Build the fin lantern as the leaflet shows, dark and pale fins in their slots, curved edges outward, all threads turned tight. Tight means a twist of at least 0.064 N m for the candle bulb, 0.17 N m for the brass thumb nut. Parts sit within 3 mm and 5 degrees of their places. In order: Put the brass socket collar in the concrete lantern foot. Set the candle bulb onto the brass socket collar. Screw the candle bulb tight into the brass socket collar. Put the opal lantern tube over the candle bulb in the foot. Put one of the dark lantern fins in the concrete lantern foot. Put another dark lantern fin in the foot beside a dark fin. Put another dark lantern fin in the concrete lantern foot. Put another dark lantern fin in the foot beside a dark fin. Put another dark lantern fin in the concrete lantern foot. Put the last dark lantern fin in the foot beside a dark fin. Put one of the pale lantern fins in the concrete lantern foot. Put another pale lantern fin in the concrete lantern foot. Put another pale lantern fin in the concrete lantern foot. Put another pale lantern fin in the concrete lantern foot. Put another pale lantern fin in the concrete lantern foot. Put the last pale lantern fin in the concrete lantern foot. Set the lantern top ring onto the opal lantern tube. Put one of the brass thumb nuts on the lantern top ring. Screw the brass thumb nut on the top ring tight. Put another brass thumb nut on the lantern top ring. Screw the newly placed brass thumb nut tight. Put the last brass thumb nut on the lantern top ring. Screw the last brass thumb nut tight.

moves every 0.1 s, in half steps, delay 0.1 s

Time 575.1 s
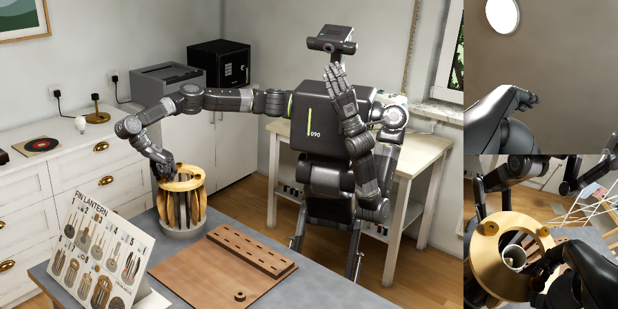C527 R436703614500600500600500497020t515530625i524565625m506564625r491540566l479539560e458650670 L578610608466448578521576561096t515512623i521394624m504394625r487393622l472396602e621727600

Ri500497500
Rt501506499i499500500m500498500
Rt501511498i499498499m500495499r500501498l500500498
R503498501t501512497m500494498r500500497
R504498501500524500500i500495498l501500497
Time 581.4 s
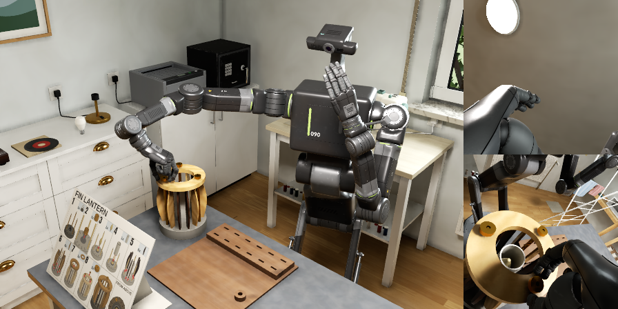C527 R436703614500600500600500497025t515527625i524567625m506567625r490540566l478539560e458649670 L578610607466447578521576561096t515512623i521394624m504394625r487393622l472396602e621727600

Rt500505500i500495500m500495500
Rt500505500i500495500m500495500
R504498501500500500500t500500499i500494500m500500499
Rt501505498i499498499m500497498
Rt501512497i499497499m500495498r500500498l501501498
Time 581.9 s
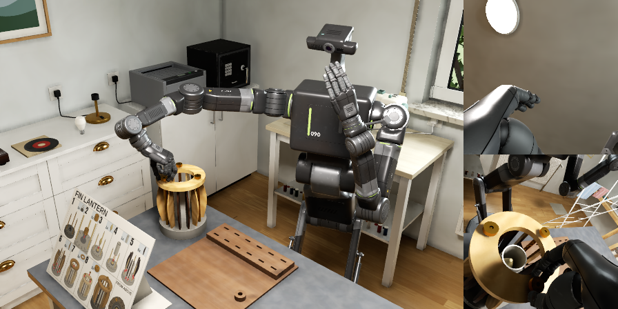C527 R436703614500600500600500498018t515529625i524562626m506563626r490540566l478539560e458649670 L578610608466448578521576561096t515512623i521394624m504394625r487393622l472396602e621727600

Rt501514496i499497498r500500497
R502498499500508500500t501512497l501501497
R503498501500534500500r500500497
R504498501500566500500i499495499r500500497l501500498
R504498501501596502500t501511497m500494498l500500498
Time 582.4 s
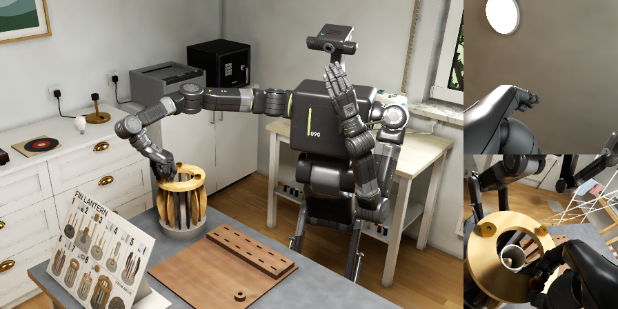C527 R436703614500600500599500488017t515531624i524562625m506563625r490540563l479540557e457650672 L578610608466447578521576561096t515512623i521394624m504394625r487393622l472396602e621727600

R504498501500612500500r500500497l500500498
R504498501498618501500t501512497l500500498
R504498501498618501500t501514496i499494498m499493497r500501497l500501498
R504498499498610501500t502515496r500501497l500501498
R504498499498600501500l500501498
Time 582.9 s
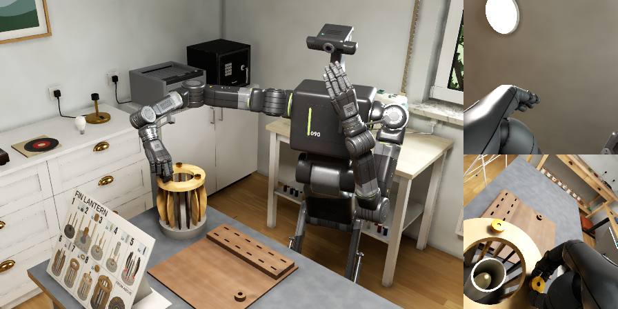C527 R436703614500600501549501413016t514531624i524561625m506563625r490540559l478540554e459655700 L578610608466448578521576561096t515512623i521394624m504394625r487393622l472396602e621727600

R501498497498596501500r500501498l500501498
R501498497500594500500
R501498497500592500500
R501498497500594500500r500502499
R501498497500596500500
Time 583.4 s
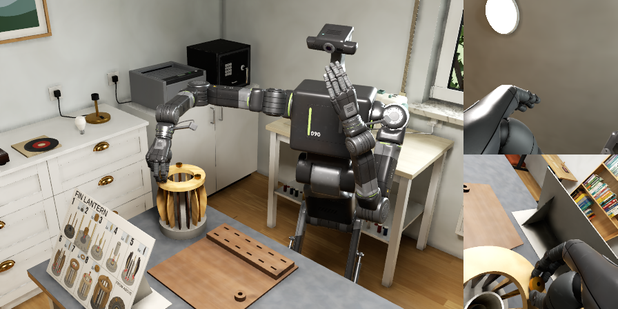C527 R436703614500600500460500408016t514531624i524561625m506563625r490542556l478542551e462658712 L578610608466448578521576561096t515512623i521394624m504394625r487393622l472396602e621727600

R501498497500596500500
R501498497500606500500
R501498497500614500500e476468419 Le500502500
R499498498502620499500
R499496498503620501500
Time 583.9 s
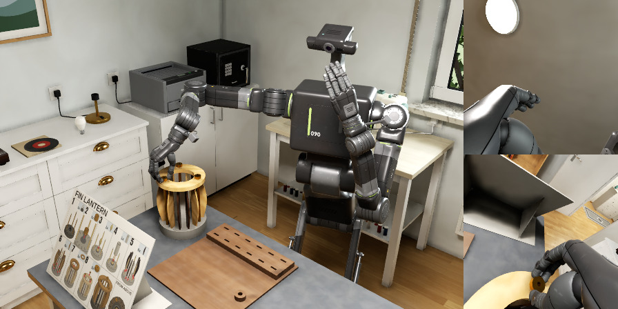C527 R436703614501600499406500466016t514531624i524561625m505564625r490543556l478542551e459655702 L578610608466448578521576561096t515512623i521394624m504394625r487393622l472396602e621727600

R499498498503608501500
R499498498503588501500t503511497i499495499m500495498e497474418
R500496500502552499500t501504499i500499499m500498499
R500496500502522499500t501499500i500501500m500501500
Rt501499500i500502500m500501500
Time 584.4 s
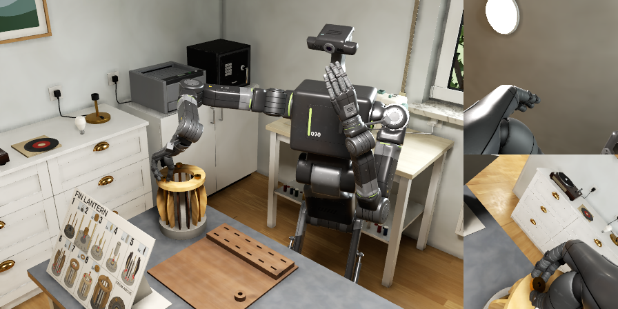C527 R436703614499600499410500544017t513531624i524561625m505564625r490543556l478542551e457648681 L578610608466448578521576561096t515512623i521394624m504394625r487393622l472396602e621727600

Rt501499500i500503500m500502500
Rt501498500i500503500m500502500
R503498501502500499500t501494500i500506500m500505500r500499501l500499501
Rt501494500i500506500r500499502
Rt501496500m501503500r500498506l501498505
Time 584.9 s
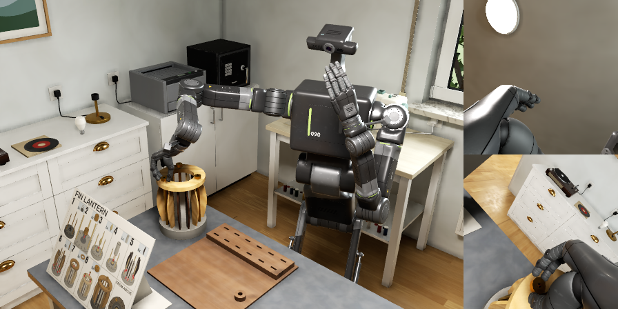C527 R436703614500600500411500546027t514525625i524566625m505568625r490543556l478541551e457648680 L578610608466448578521576561096t515512623i521394624m504394625r487393622l472396602e621727600

Rr500499504l501499504
R504498501500494500500r500498507l500500504
R504498501500468500500l500499504
R503496501500438500500r500499505l501499504
R503496501500408500500
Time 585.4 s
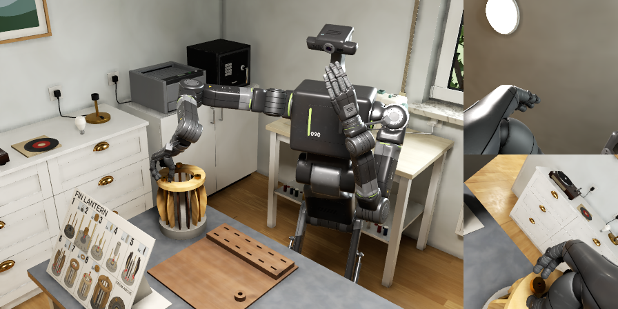C527 R436703613500600500406500533032t515523625i524570625m506570625r490540564l478539558e457649686 L578610608466447578521576561096t515512623i521394624m504394625r487393622l472396602e621727600

R503496501500388500500
R505498502498380501500
R505496502498382501500
R503496501498392501500
R502496499498398501500
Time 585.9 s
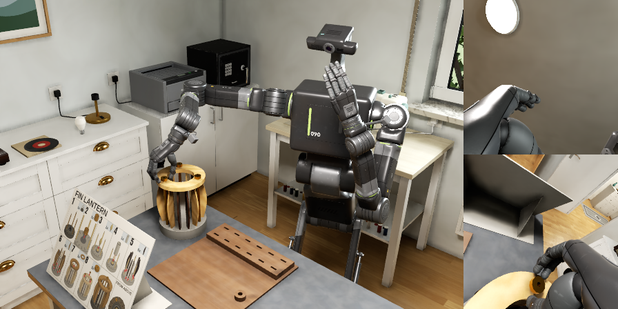C527 R436703614500600501414501449032t515523625i524570625m506570625r490540566l479539559e460656705 L578610608466448578521576561096t515512623i521394624m504394625r487393622l472396602e621727600

R502498499498404501500
R502498499497408499500
R499498498497408499500
R499496498497408499500
R502498499500406500500
